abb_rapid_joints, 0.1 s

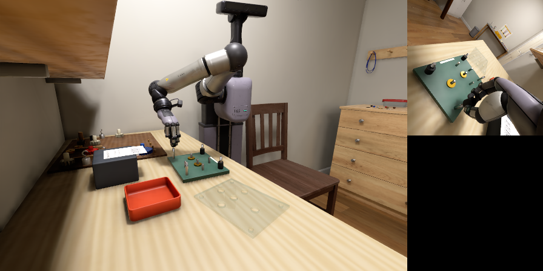R joints 117 -7 -78 132 -78 92 45, 310 -373 857, 0 0 -100, 98 18 0, 11, tips 12 27 104, 20 51 105, 5 50 105, -8 36 47. Torso joints 646. Base. Camera 945 -478 1043, -92 32 -25, 33 95 0
MoveAbsJ [117.3,-7.5,-78.2,132.2,-78.0,91.7,45.4], vmax, fine, tool0;
g_MoveTo 10.6;
Set_thumb [12.2,27.4,103.7];
Set_index [20.0,51.3,104.9];
Set_middle [4.7,49.8,105.0];
Set_ring [-8.2,35.7,47.1];
Set_torso [645.7];
Set_base [0.0,0.0,0.0];

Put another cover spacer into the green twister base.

MoveAbsJ [117.0,-7.1,-77.6,132.2,-77.5,91.5,44.9], vmax, fine, tool0;
g_MoveTo 0.0;
Set_thumb [13.5,36.8,100.7];
Set_index [19.1,46.0,103.2];
Set_middle [4.7,45.8,102.8];
Set_ring [-8.2,35.7,47.0];
